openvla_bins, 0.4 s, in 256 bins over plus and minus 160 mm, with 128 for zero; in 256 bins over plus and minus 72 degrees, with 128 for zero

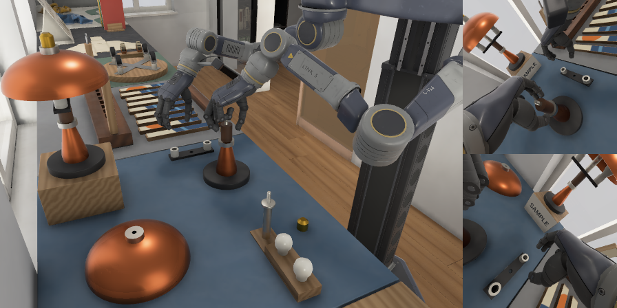R -157 -96 1057, 0 86 51, -73 35 -59, 55, tips 15 12 124, 24 81 125, 7 82 125, -10 40 66, -21 39 59. L -11 -73 934, -2 85 52, 100 1 2, 40, tips 15 -19 124, 23 -74 125, 6 -74 125, -10 -41 65, -21 -39 58. Base. Camera 1348, 0 -86 -51

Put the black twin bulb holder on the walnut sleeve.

124 140 127 128 132 130 119 128 134 128 128 125 129 128 125 128 128 128 128 128 128 128 131 102 107 128 128 128 142 128 134 128 128 122 128 128 122 128 128 129 128 127 128 129 128 128 128
